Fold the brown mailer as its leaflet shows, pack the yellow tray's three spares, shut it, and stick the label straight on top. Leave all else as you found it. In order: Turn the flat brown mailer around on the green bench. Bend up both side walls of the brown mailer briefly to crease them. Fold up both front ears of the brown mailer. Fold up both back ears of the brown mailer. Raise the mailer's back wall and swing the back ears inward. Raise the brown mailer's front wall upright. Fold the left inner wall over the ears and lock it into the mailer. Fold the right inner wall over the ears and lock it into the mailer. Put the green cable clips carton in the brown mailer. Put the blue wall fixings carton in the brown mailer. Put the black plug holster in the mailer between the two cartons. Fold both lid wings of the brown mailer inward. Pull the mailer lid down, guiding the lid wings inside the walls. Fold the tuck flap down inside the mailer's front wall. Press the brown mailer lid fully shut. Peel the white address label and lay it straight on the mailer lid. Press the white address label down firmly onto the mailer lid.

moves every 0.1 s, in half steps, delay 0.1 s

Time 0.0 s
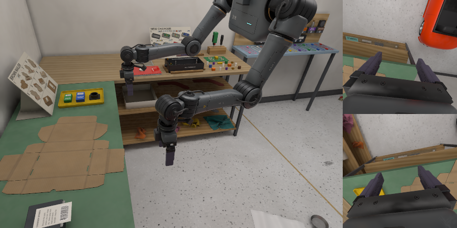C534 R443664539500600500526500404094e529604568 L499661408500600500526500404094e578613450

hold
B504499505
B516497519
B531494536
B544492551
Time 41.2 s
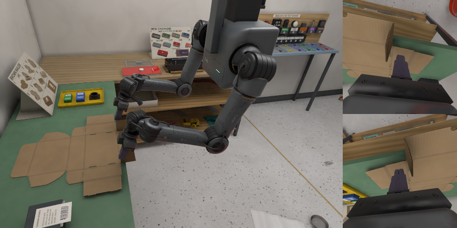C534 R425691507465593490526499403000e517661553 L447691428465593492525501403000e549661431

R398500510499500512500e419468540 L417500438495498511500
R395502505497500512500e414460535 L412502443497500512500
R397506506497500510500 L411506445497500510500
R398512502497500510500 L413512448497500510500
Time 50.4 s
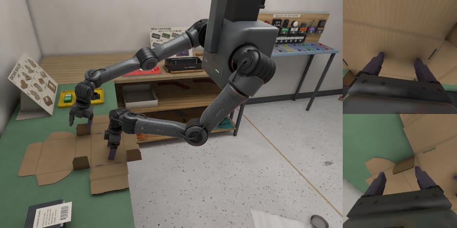C534 R386694483475597494597524494080e471611529 L430706455475596493526500403084e530652434

R502542501e511512489
R504524501
hold
hold
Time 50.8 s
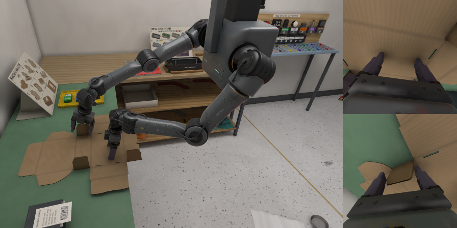C534 R387700483475597494597525494080e472613528 L430706455475596493526500403084e530652434

hold
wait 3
R504504499
R506504500
hold
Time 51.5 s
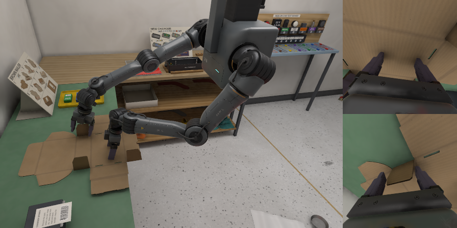C534 R387700483475597493597525494080e472614528 L430706455475596493526500403084e530652434

hold
hold
Re501508502
Re508526508
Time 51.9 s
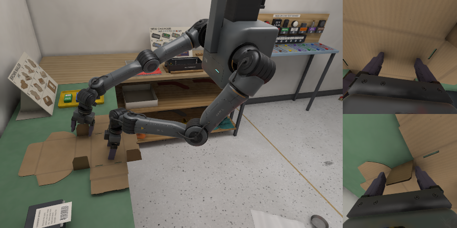C534 R387700483475597494597525494080e472614528 L430706455475596493526500403084e530652434

Re514536510
R502502501e517534507
Re516530500
Re518526496
